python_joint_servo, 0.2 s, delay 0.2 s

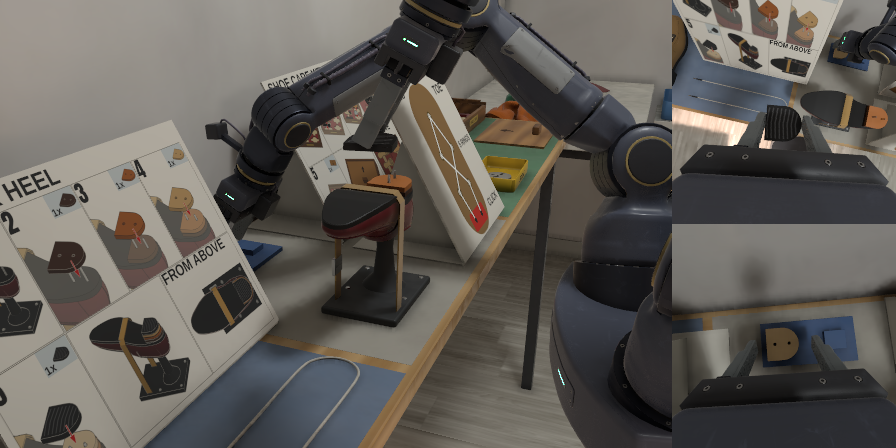R joints -5 52 17 75 -65 50 66, 661 -118 59, 46 -13 -88, -26 -96 0, 78. L joints 60 -12 83 102 -15 63 19, 412 128 298, 44 -5 -90, -11 -99 0, 52. Torso joints 480. Camera 333 910 479, 14 -93 -35, -99 -15 0
right.servo_j([-0.085, 0.901, 0.296, 1.316, -1.135, 0.872, 1.151])
right.gripper.move(0.078)
left.servo_j([1.051, -0.206, 1.451, 1.773, -0.264, 1.094, 0.324])
left.gripper.move(0.052)
torso.move(0.480)

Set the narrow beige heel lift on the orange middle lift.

right.servo_j([-0.063, 0.957, 0.307, 1.288, -1.169, 0.855, 1.165])
right.gripper.move(0.068)
left.servo_j([1.049, -0.206, 1.450, 1.773, -0.264, 1.093, 0.324])
left.gripper.move(0.042)
